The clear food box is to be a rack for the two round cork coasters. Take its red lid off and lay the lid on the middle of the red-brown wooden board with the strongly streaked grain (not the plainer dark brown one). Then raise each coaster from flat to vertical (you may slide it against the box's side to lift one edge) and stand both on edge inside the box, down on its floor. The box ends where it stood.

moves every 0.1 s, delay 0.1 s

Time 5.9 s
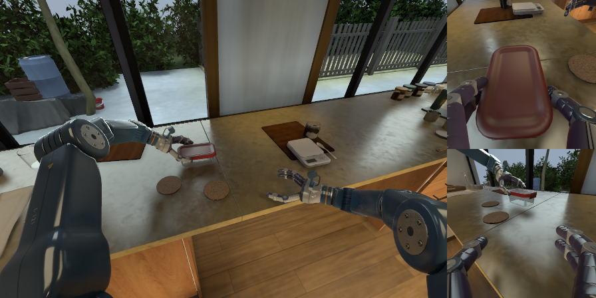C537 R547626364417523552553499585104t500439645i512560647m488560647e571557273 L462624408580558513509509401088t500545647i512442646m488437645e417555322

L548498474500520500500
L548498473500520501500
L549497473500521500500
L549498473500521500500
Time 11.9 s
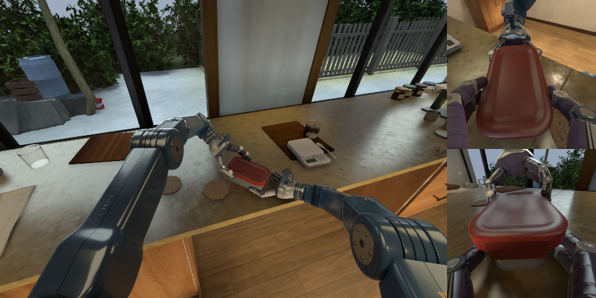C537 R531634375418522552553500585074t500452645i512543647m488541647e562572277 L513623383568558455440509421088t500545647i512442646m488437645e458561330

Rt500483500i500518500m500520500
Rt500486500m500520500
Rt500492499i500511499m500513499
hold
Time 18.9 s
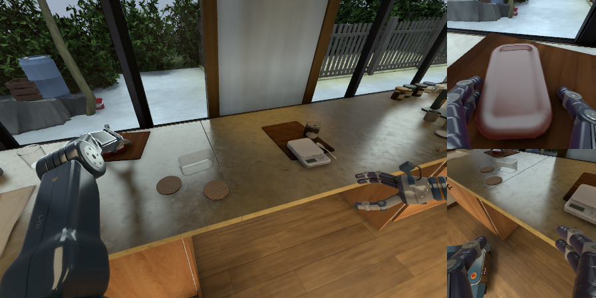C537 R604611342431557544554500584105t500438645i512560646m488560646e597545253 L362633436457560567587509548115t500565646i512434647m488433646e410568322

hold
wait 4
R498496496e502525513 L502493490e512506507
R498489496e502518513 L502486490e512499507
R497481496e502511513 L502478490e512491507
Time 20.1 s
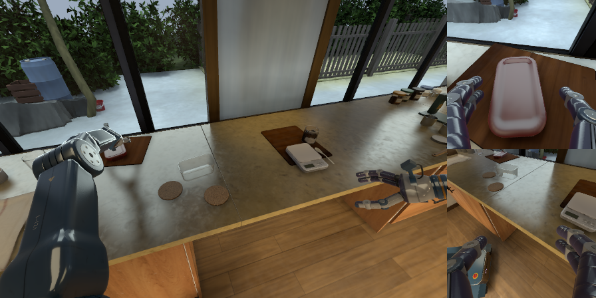C537 R604609342431557544554499584105t500438645i512560646m488560646e597545252 L362631436457560567587509548116t500567646i512434647m488434646e409568321

R497481495e502508514 L502476490e513487508
R496479495e502506514 L503474490e513486508
R496479494e502506514 L503474489e513486508
R496481493e502508514 L502475489e513487508
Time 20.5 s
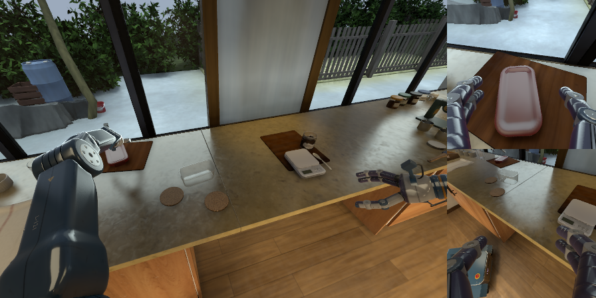C537 R604609342431557544553500585105t500438645i512560646m488560646e597545252 L362631436457560567587509548116t500567646i512434647m488434646e409568321

R496482493e502508514 L502476489e513488508
R495485494e502510515 L502479489e514490508
R495490494e502514515 L502483489e515494509
Re502523515 Le515501509
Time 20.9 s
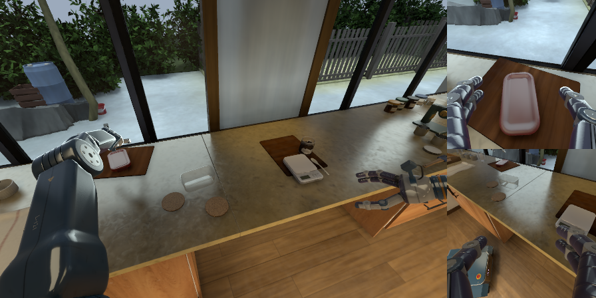C537 R604610342431557544553499585105t500438645i512560646m488560646e597545252 L362632436457560567587509548116t500567646i512434647m488434646e409568321

hold
R496503494
hold
hold
L518499486496502499500t500494500i500507500m500508500
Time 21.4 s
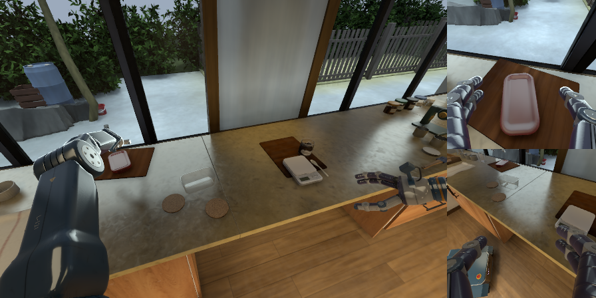C537 R604611342431557544553499585105t500438645i512560646m488560646e597544252 L362633436457560567587509548116t500567646i512434647m488434646e409567321

L534502482491504497500t500489500i500512500m500512500
L551504477486507496500i500512500m500512500
L559505473483508496500t500493499i500512500m500512500
L562505471483509496500t500495499i500512500m500512500
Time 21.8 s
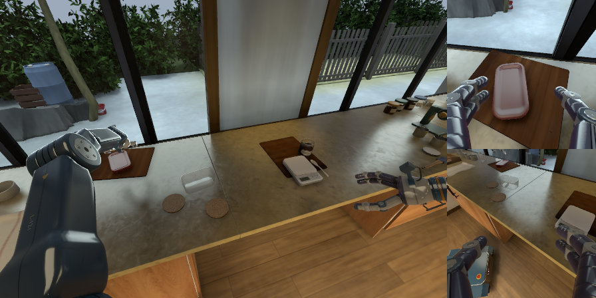C537 R604611342431557544553499585105t500438645i512560646m488560646e597544252 L374635433463569562590511542097t500558646i512444647m488444646e410561320

L562506469483510496500t500495500i500512500m500512500
L562506468484510496500t500494500i500512500m500512500
L561505467485510497500t500492500i500512500m500512500
L560505467486511497500t500491500i500512500m500512500
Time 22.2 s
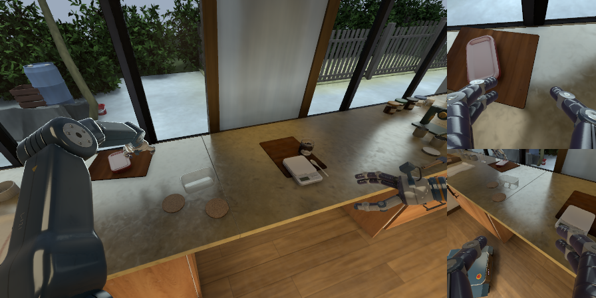C537 R604611342431557544553499585105t500438645i512560646m488560646e597544252 L400638424474583550595513527077t500552646i512458647m488458646e413552319

L559504467487511498500t500490500i500512500m500512500
L559505466487510498500t500491500i500510500m500510500
L558505466488510498500t500489500i500505500m500505500
L558505466489510497500t500488500i500504500m500504500
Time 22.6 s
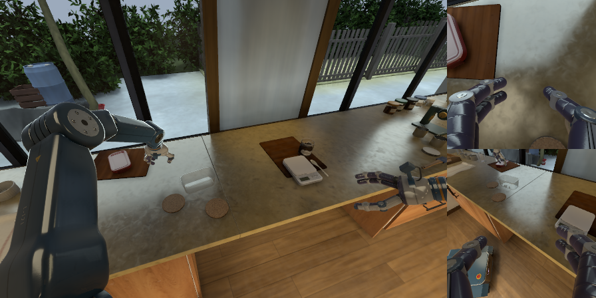C537 R604611342431557544553499585105t500438645i512560646m488560646e597544252 L426641413483591538599514509052t500541646i512471647m488471647e420544319

L558505466490510498500t500488500m500502500
L558504466491509498500t500494499i500507499m500507499
L559505465492510498500t500496500i500501500m500501500
L559505464493510498500t500493498i500505499m500505499
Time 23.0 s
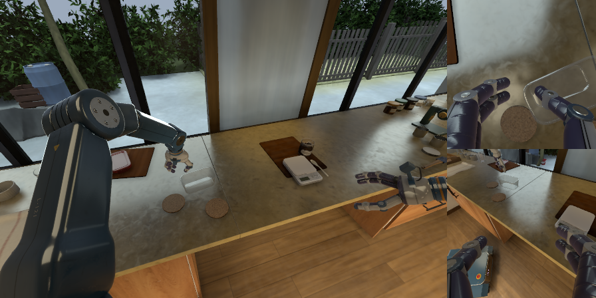C537 R604611342431557544553499585105t500438645i512560646m488560646e597544252 L451643402490596527599512494035t500528645i512476647m488476646e433537319

L558506465493510498500t500499500i500498500m500497500
L558508465494509498500
L556511467495509498500t500502501m500497501
L549512471497508498500
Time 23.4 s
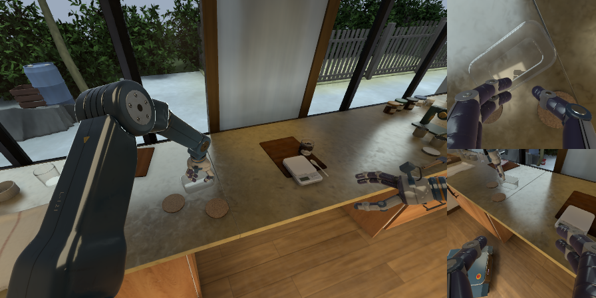C537 R604611342431557544553499585105t500438645i512560646m488560646e597544252 L475646388495598520597509479032t500525645i512477646m488476646e451533318

L538511477498506498500
L521507485498504499500
hold
L498499498500500499500
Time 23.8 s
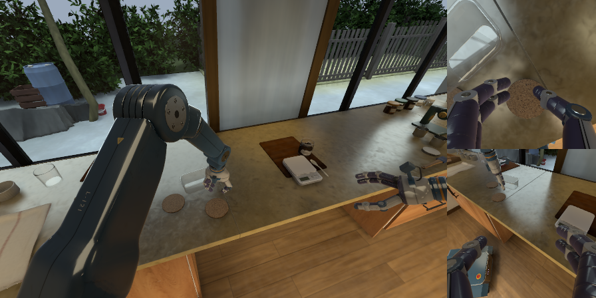C537 R604611342431557544553499585105t500438645i512560646m488560646e597544252 L492650379497599516595508470034t500526645i512476646m488475647e465532315

L497499499
hold
L499501499
L498510505499500500500
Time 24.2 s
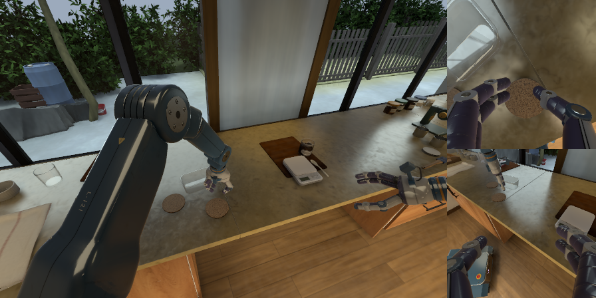C537 R604611342431557544553499585105t500438645i512560646m488560646e597544252 L492650379498599516595507470034t500526645i512476646m488475647e466532315

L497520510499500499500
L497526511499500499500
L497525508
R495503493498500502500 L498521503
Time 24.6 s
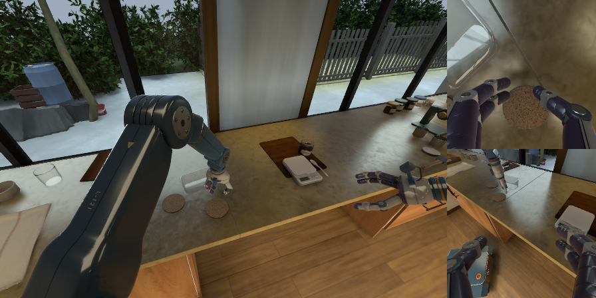C537 R604611342431557544553499585105t500438645i512560646m488560646e597544252 L492657383499599514595505469034t500526645i512476646m488475647e467539319

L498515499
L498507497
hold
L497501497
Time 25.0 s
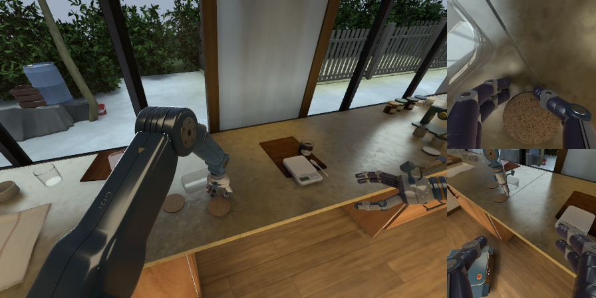C537 R604611342431557544553500585105t500438645i512560646m488560646e597545252 L492664384499599514595505469033t500525645i512476646m488475647e468545322

hold
L497499498t500501501
L497491498
L497480497499498501500
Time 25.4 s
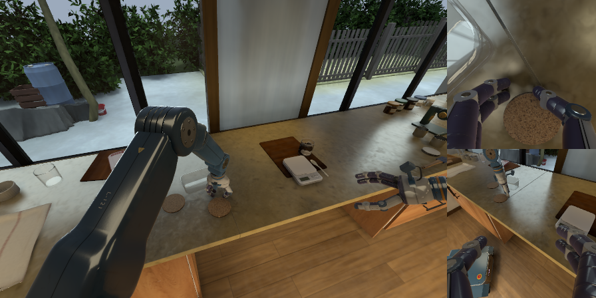C537 R604611342431557544553500585105t500438645i512560646m488560646e597545252 L492664384500599514595505469033t500526645i512476646m488475647e468545322

L498469494495493500500
L499465489491489500500
L500470489491488500500
L499478491492490500500
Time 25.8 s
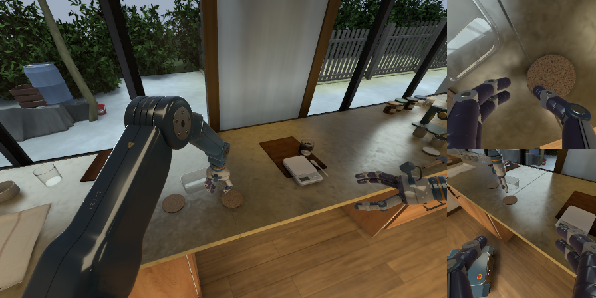C537 R604611342431557544553500585105t500438645i512560646m488560646e597545252 L492652382499600506598503479034t500526646i512476646m488475647e466539319

L498488494495494500500
hold
hold
hold
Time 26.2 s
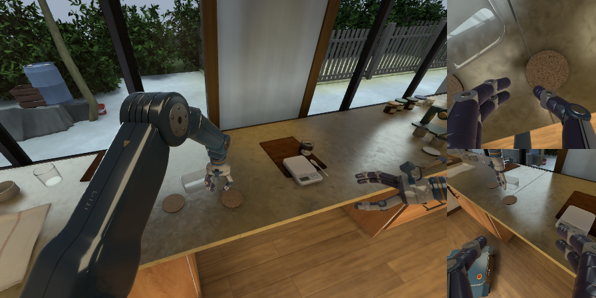C537 R604611342431557544553500585105t500438645i512560646m488560646e597545252 L493648380499600500599501486034t500526646i512476646m488475647e465536318

L507504511500499501500
L517509523500498501500
L522513527
L521518522498498501500
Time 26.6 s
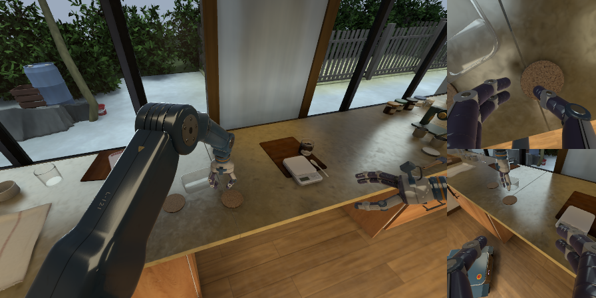C537 R604611342431557544553499585105t500438645i512560646m488560646e597545252 L497651386498600500599502488034t500526646i512476646m488475647e469542321

L516524512497498501500
L508528501497499501500
L500531492
L495531485
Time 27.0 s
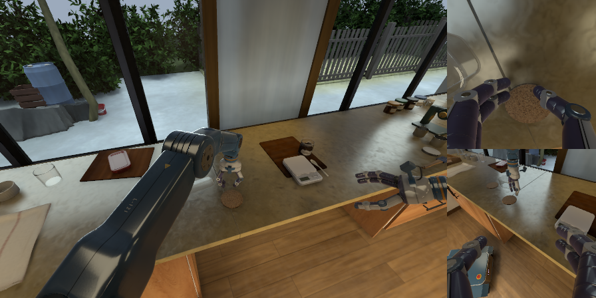C537 R604611342431557544553499585105t500438645i512560646m488560646e597545252 L505660394497600497599503489034t500526646i512476646m488475647e476561324

L492526482
L492517481497500501500
hold
hold
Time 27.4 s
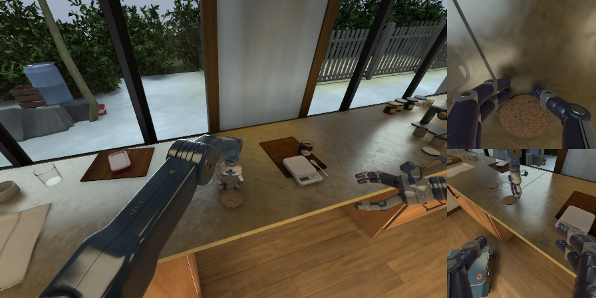C537 R604611342431557544553500585105t500438645i512560646m488560646e597545252 L506665396498600499599502489033t500525646i512476646m488475647e477568325

L491512476t500501500
L492511473496500502500
L494509469497500502500
L496507467498500501500
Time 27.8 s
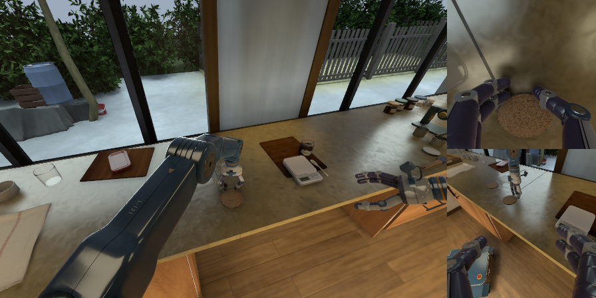C537 R604611342431557544553500585105t500438645i512560646m488560646e597545252 L506665394498600500599502489033t500525645i512476646m488475647e477566325

L499504464499500501500t500502500
L502501461499500501500
L503501456499500501500
L503501454
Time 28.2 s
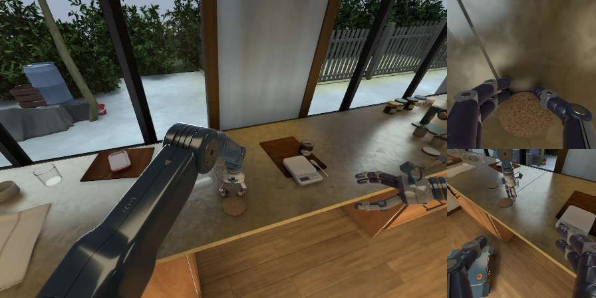C537 R604611342430557544553500585105t500438645i512560646m488560646e597545252 L508665383498600501599502489034t500526645i512476646m488475647e479555322

L503501454
L504501458
L504501462
L505501466
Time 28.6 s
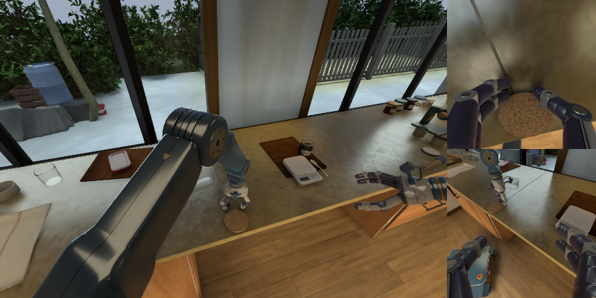C537 R604611342430557544553500585105t500438645i512560646m488560646e597545252 L509665366498600501599502489033t500526645i512476646m488475647e483544316

L503501473t500502501
L502501481
L501501490
L500499495499500499500
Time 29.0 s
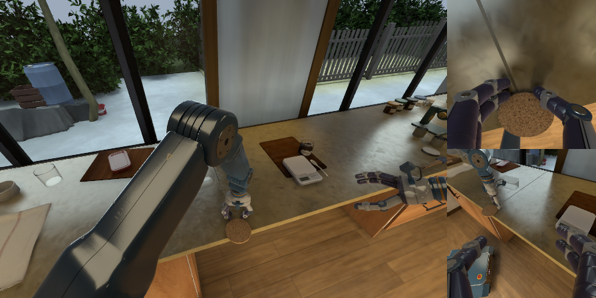C537 R604611342430557544553500585105t500438645i512560646m488560646e597545252 L510665356498600501599502490033t500526645i512476646m488475647e487539311

L501488497499500498500
L502477495498499495500t500502501
L506475486495496486500t500500501
R495503492 L509483475493493478500t500499500
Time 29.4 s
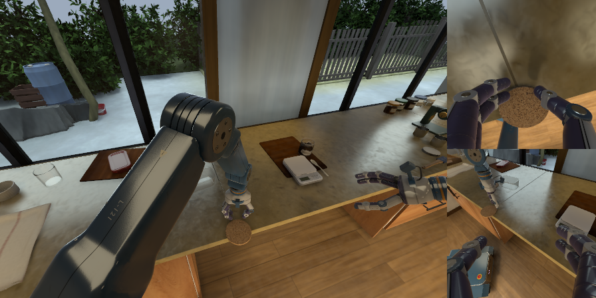C537 R604611342430557544553500585105t500438645i512560646m488560646e597545252 L511659354503600498600497491035t500528646i512476646m488475647e485535308

L510489471492491475500
L510493471492491476500
L510495472493491477500
L510497472494491478500
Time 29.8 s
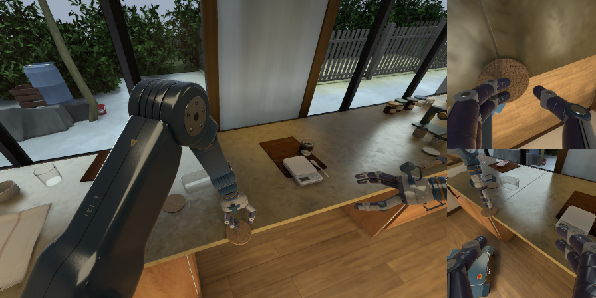C537 R604611342430557544553500585105t500438645i512560646m488560646e598545252 L516655343535593490594465505034t500526646i512476646m488475647e475529310

L509497471495490478500
L507498471496490478500
L506500470497489477500
L506503469499487477500
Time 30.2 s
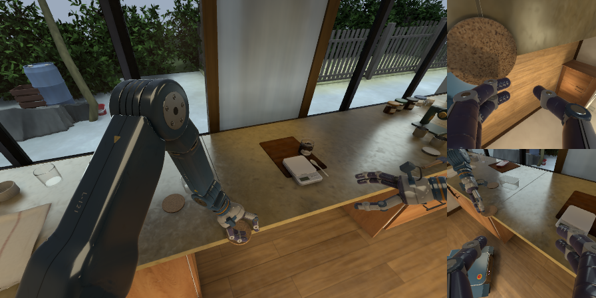C537 R604611342430557544553500585105t500438645i512560646m488560646e597545252 L520654332563577491577439520034t500526646i512476646m488475647e465530314

L504511472503485477500
L501519475507483478500
L496525482511481480500
L492526490515481483500
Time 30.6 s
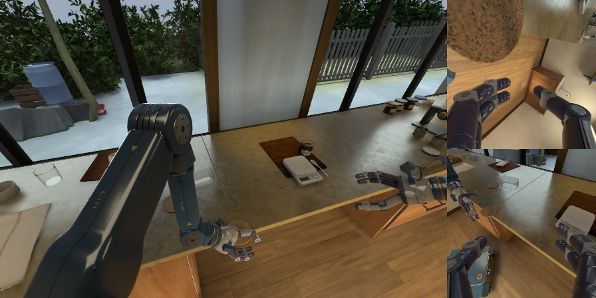C537 R604611342431557544553500585105t500438645i512560646m488560646e597545252 L522658322583554511549418531034t500526646i512475646m488475647e465543322

L488524497517481485500
L486521501519480486500
L487513504517483489500
L490507505513488492500
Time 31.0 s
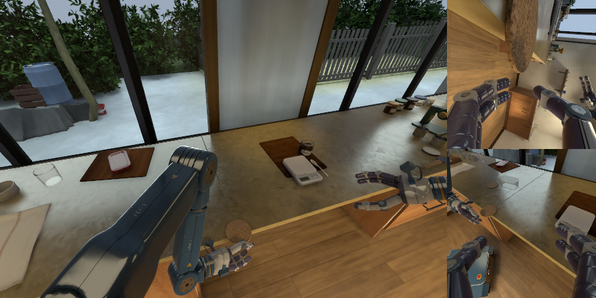C537 R604611342431557544553500585105t500438645i512560646m488560646e597545252 L517667323584530545524405519034t500526646i512475646m488475647e477573325

L494502503508493495500
hold
hold
hold
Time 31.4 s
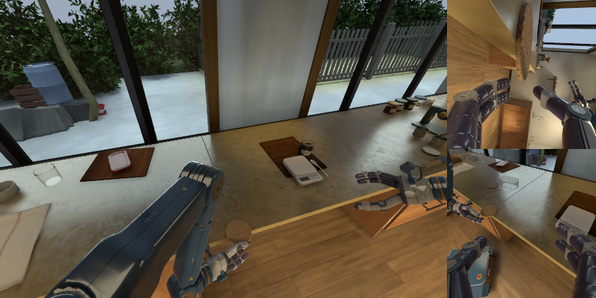C537 R604611342431557544553500585105t500438645i512560646m488560646e597545252 L515668325581521555517402512034t500526646i512475646m488475647e482584323

hold
hold
L495500513t500494500i500504501m500506500
L491500526
L492499521t500494500i500505500
